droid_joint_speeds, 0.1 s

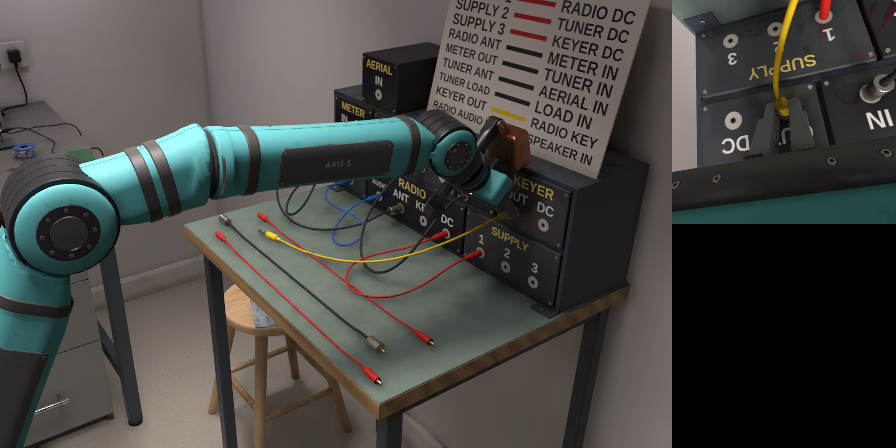R joints 16 21 75 7 38 -10, 994 -253 161, 71 -13 -69, 17 99 0, 13. Camera 14 -841 688, 62 64 -45, 72 -70 -1

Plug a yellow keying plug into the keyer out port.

[0.01, 0.01, -0.02, 0.02, 0.01, -0.02, 0.79]
